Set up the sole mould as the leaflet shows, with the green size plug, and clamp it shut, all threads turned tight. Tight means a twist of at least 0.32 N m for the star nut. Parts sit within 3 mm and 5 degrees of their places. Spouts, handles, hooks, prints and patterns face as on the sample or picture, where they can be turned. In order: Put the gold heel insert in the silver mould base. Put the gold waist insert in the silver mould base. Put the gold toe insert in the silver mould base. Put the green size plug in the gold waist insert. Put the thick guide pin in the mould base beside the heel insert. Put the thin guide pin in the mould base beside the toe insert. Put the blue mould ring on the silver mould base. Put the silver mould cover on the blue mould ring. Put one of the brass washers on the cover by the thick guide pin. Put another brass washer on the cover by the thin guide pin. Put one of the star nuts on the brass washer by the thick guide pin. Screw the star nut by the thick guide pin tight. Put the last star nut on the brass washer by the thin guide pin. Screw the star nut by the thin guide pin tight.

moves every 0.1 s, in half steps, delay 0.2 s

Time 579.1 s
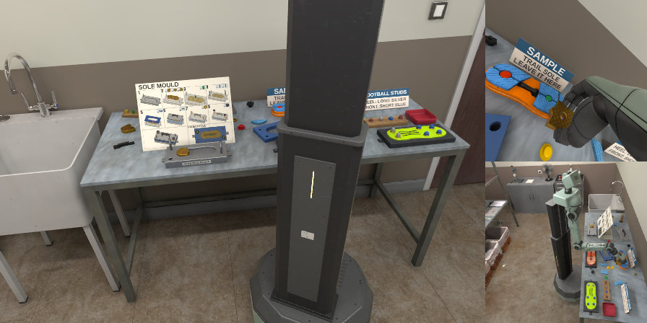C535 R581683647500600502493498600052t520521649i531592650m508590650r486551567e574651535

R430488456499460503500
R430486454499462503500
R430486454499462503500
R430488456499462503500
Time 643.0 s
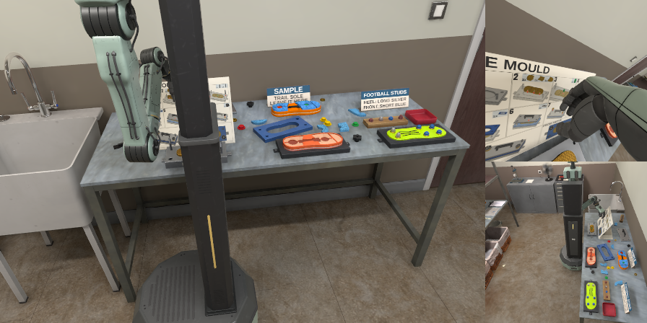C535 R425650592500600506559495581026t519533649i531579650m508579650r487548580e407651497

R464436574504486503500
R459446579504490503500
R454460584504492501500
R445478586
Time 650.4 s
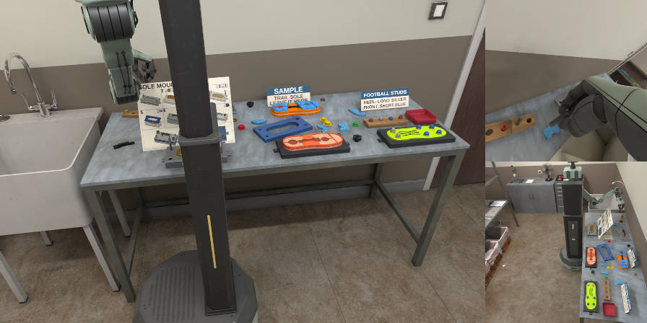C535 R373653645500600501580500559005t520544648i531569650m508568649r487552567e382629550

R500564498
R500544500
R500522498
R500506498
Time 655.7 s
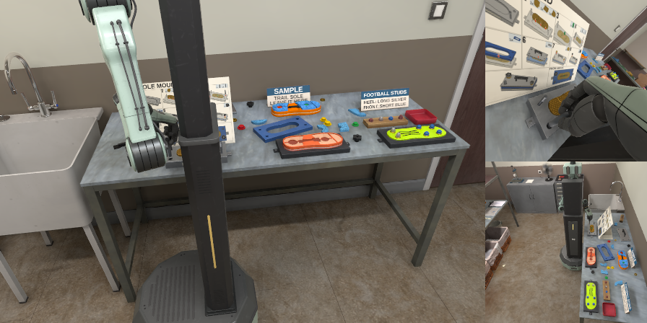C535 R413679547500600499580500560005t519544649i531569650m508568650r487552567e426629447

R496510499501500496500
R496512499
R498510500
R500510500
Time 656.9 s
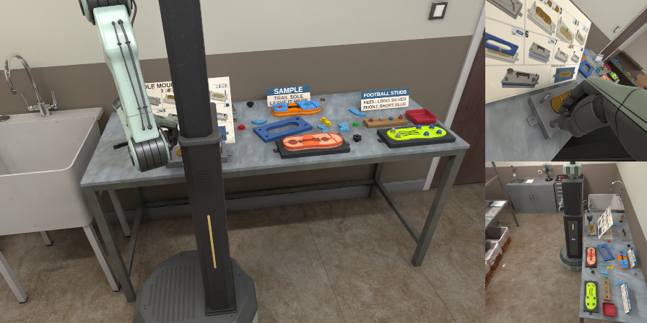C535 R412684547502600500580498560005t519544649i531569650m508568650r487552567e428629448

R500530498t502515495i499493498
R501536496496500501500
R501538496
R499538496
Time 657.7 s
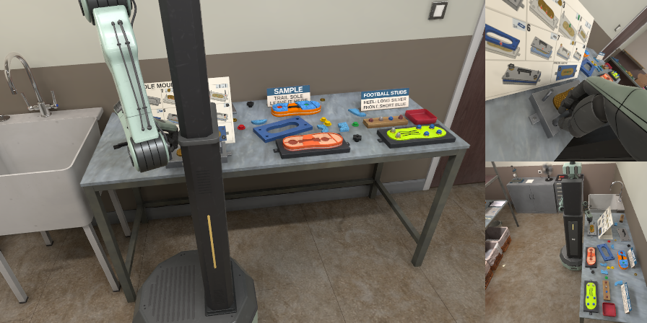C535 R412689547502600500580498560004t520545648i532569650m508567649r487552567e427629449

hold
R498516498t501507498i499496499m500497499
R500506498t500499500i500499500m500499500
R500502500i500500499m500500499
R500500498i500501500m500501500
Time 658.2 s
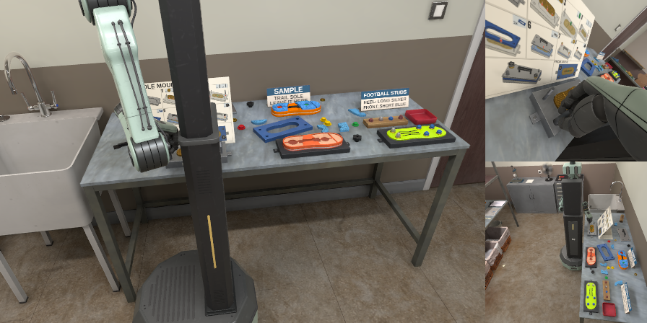C535 R412689547502600500580499560005t520545648i532570650m508568649r487552567e427629449

R498490498t500500499
R500478500t500499500i500501500m500502500
R500464502t500495500i499504499m500505499r500500501
R500458500t500490500i499508499m500510499r500498505
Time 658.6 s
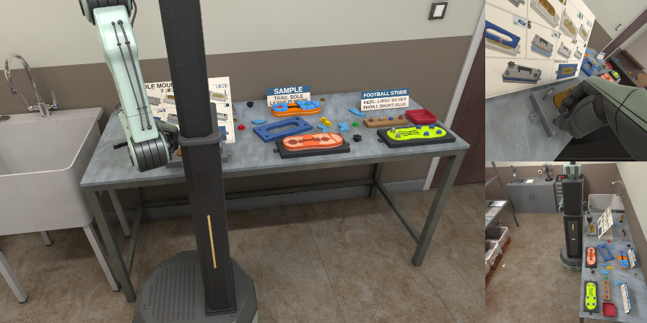C535 R412688547502600499580499560009t520543648i532572650m508569650r487552567e427629448

R500462500t500492500i499507500m500508500r500498506
R500472500i499503500m500504501r500499506
R500484500t500499501m500501501r500499506
Rr500499506
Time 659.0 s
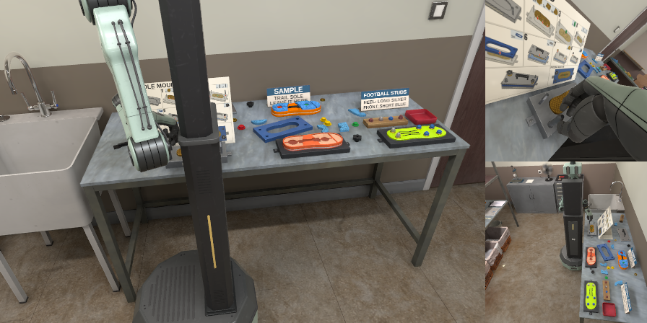C535 R412680547502600499580499560025t519534648i531579650m508578649r487550572e427629449

Rr500498505
hold
hold
hold
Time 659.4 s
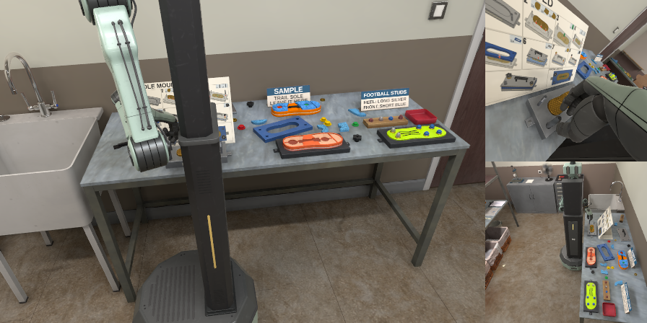C535 R413678547502600499580499560026t519533649i531579649m508579650r487548579e427629449

hold
R500502500
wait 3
R500486502500498500500t500502500i500498501m500498501
R496472507500496500500t500504499i500501500m500499500
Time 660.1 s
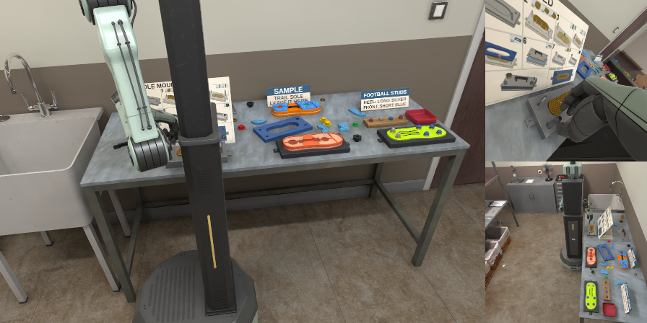C535 R412678547502600499580499560026t519534649i531579649m508579650r487548580e427629449

R485458523502490500500t501509498i500498500m500496499r500501498
R473450541502484500500t500501500i500499500m500498500r500501500
R465442560502480500500m500500501
R459438569502478500500t499496501m500501500r500500501
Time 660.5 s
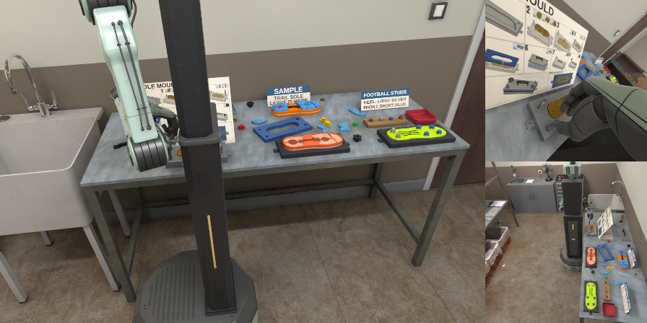C535 R410671550502600500576499565018t520539648i531578650m508576649r487549579e425631453

R456436572502476500500
R456438571504476501500t500499500
R458438571504476501500
R458438573504476501500
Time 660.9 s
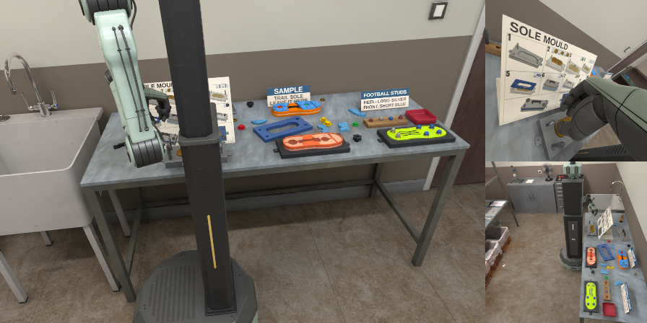C535 R401658566502600502564498577022t519536649i530577650m508576650r487549580e416638470

R456440574504476503500
R455444576504478503500
R457448579502480500500
R456452583502480500500
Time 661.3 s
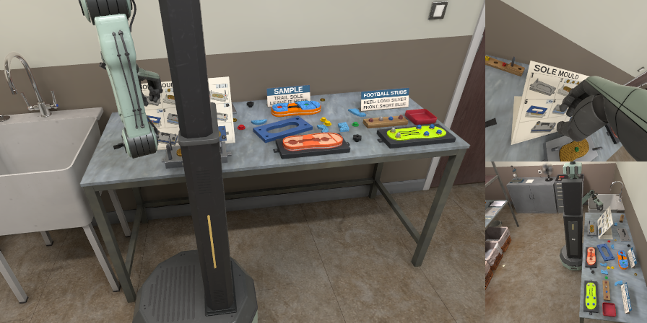C535 R392644582500600504549496587022t519536649i530577650m508577649r487549580e407640491

R458462585502482502500
R457470589502486502500
R458478593502490502500
R459486596502492500500
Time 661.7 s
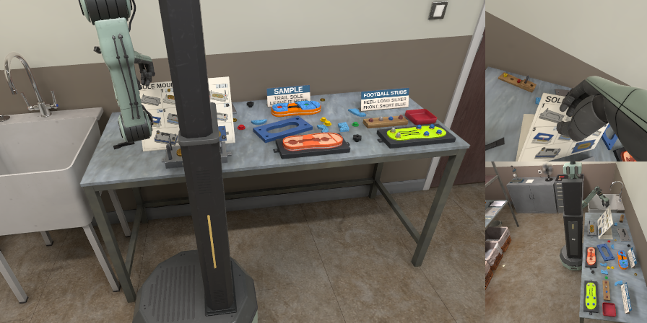C535 R382635601499600505536496593022t519536649i530577650m508577649r487549580e398637513

R461496596500494500500
R463506596
R465516597500502500500
R468524595500504500500
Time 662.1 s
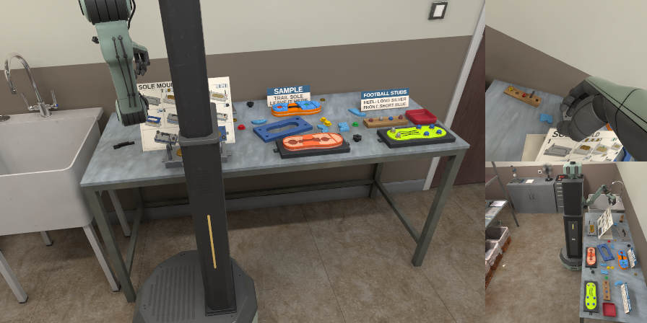C535 R373632622499600503531497595022t519536649i530577650m508577649r487549580e391631530

R468532595500506500500
R470538594500508500500
R472544586500508500500
R473550580500506500500
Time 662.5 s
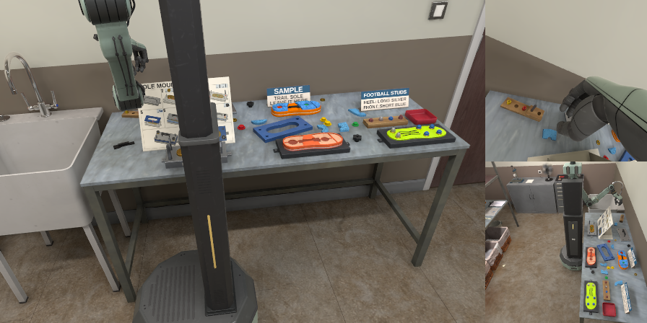C535 R366638643500600501534499594022t519536649i530577650m508577649r487549580e386622544

R477560571500504500500
R479570561502504500500
R485584544502504500500
R491598523
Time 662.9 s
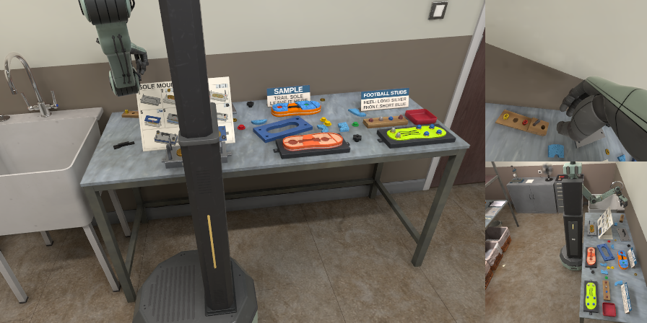C535 R360649660500600499537501593022t519536649i530577650m508577650r487549580e382614555

R496600507
R500594500
R501576496
R501554496502502500500
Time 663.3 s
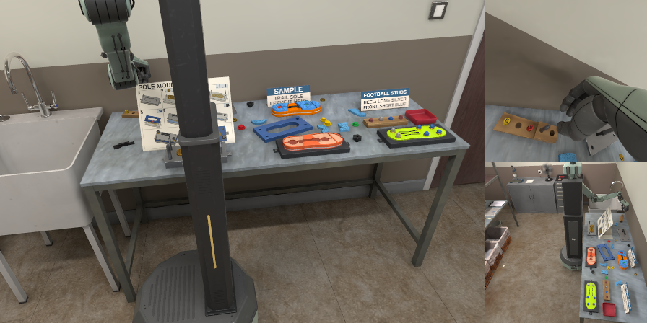C535 R359668666500600499539501592022t519536649i530577650m508577650r487549580e382612556

R499532496
hold
hold
hold
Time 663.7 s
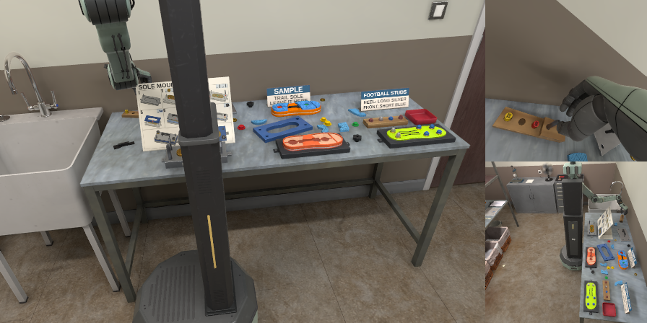C535 R359678665500600500539500592022t519536649i530577650m508577650r487549580e381613556

hold
R502502500
R500508500
R500514500
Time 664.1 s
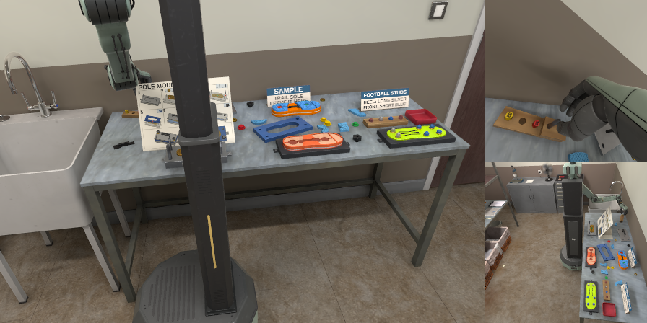C535 R359678665500600500539500592022t519536649i530577650m508577650r487549580e382613556

R500522498
R500530498
R500534498500500502500
R498532498
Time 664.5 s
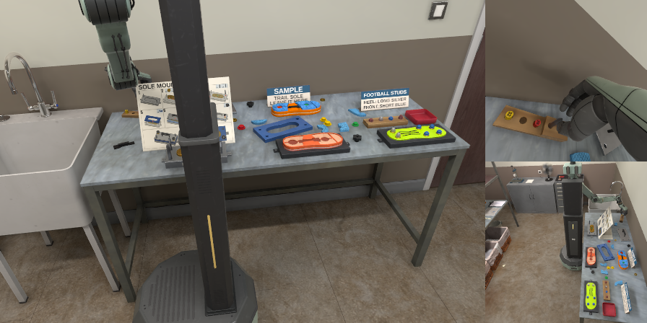C535 R359682665500600500539500592022t519536649i530577650m508577650r487549580e381612556

R500524498
R498516500
hold
R500502500
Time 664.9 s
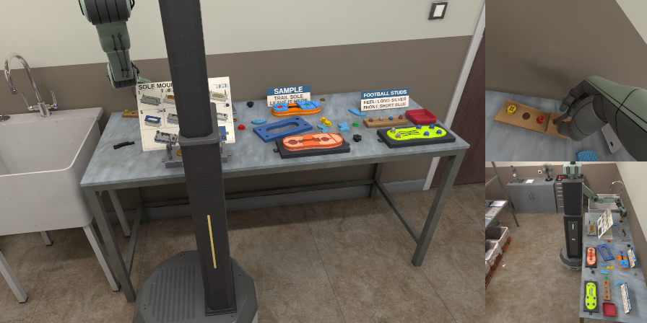C535 R359689665499600499539501592022t519536649i530577650m508577650r487549580e381611557

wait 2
Rt500502500i500498500m500499500
Rt500505500i500495500m500496500
Ri500495500m500496500
Rt500505500i500495500m500496500
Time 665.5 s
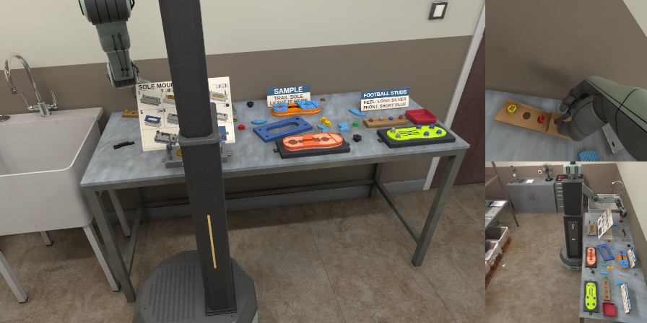C535 R359689665499600500539501592020t519537649i531576650m508576650r487549580e381611558

Rt500504500i500495500m500495500
Rt500504500i500495500
Rt500504500i500494500m500495500
Rt500505500i500494500m500495500
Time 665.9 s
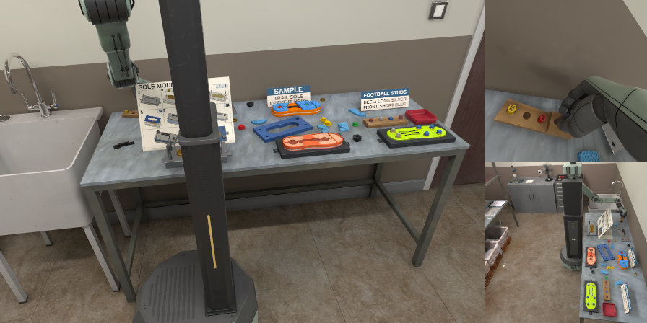C535 R359689665499600500539501592008t520543649i531569650m508570650r487549580e381611558

Rt500499500i500499499m500495500
Rt500502499i500498499m500498500
Rt501509497i499495498m500498498r500500499
Rt502515496i499492498m499497498r500500496
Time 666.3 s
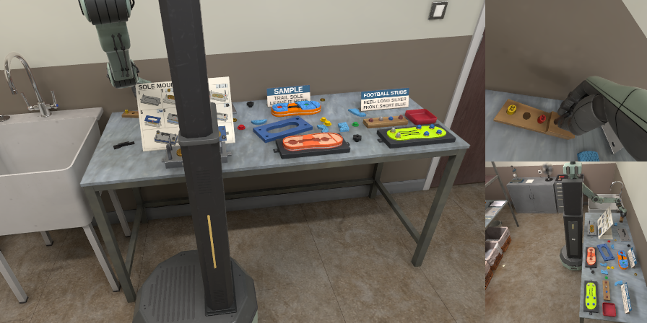C535 R359689665499600500539501592004t519543649i531566650m508565650r487549580e381611558

Rt501513496
Ri498493498m499496498r500500496
Rr500500497
Rm500496498r500500497
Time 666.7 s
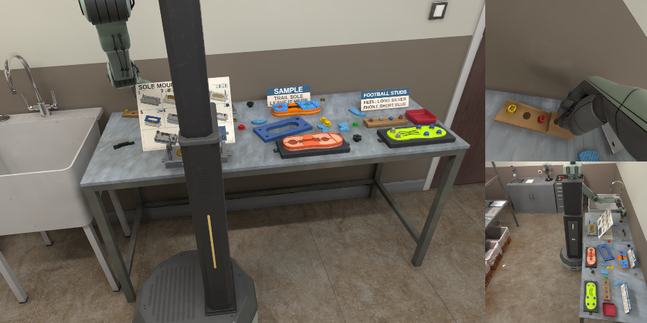C535 R359689665499600500539501592000t519546648i532565651m508565649r487549576e381611558

Rt502511496r500500497
R500498498t502512496i498492497r500501497
R500486498r500501497
R500470500m500496498r500501497
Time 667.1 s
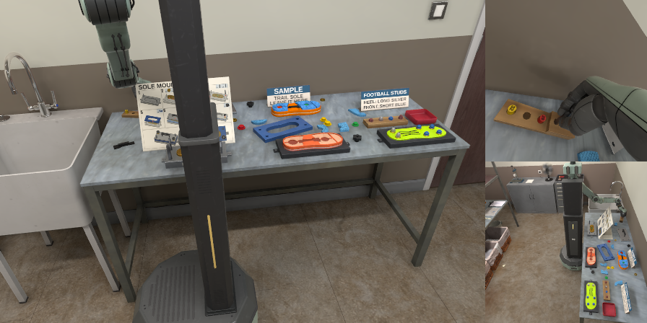C535 R359689665499600500539501592000t518546648i531565651m508565649r487549572e381611557

R500450500r500501497
R500430498500502500500t503513496i498492497m500495498
R501414496t503515495i498491496r500501499
R501404494
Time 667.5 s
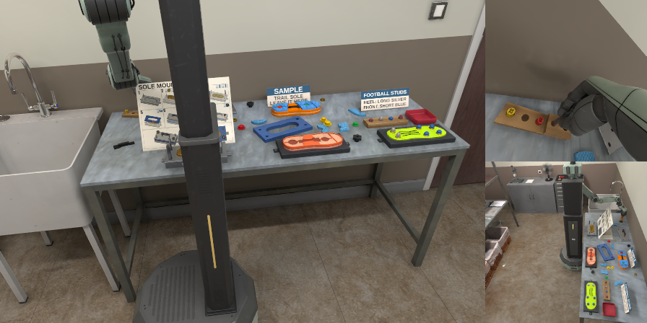C535 R359681665499600500539500592000t518546648i531565651m508565649r487551568e382613555

R504402482498496500500
R509408469496490497500i497491497
R513426450496486497500
R518442436496482499500
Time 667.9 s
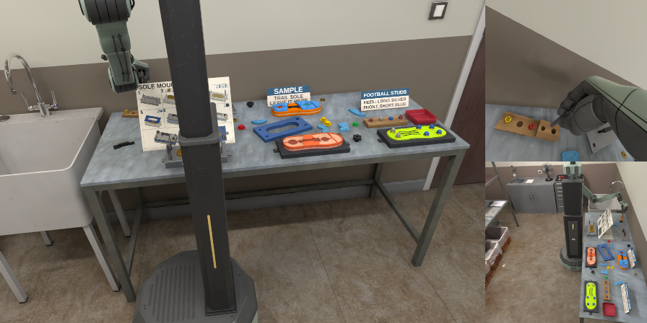C535 R359661662500600500538500592000t518547648i532565650m508565649r487551568e383616552

R519476430496478499500
R519514430496478497500
R515548448495484497500
R507566477496492499500
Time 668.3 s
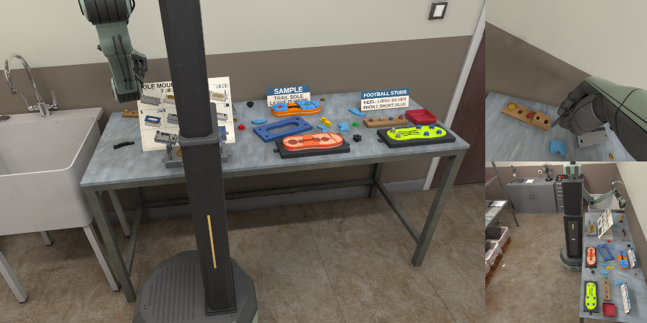C535 R363651648501600499524501597000t518547648i531565651m508565649r487551568e388625541

R501562496
R500546502
R500526500
hold
